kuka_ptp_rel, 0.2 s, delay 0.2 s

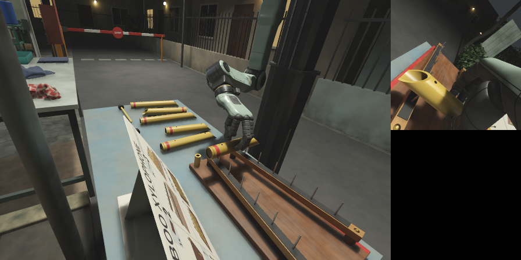R joints -36 -2 110 44 -79 -70, 339 384 137, 10 28 -96, -28 93 24, 35, tips 19 27 148, 31 82 150, 8 82 149, -13 51 67. Torso joints 758. Base. Camera 618 862 463, -24 -85 -48, -97 23 9

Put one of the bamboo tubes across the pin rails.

PTP_REL {A1 -0.07, A2 -0.14, A3 -0.65, A4 0.08, A5 0.61, A6 -0.51}
GRIP(20.8)
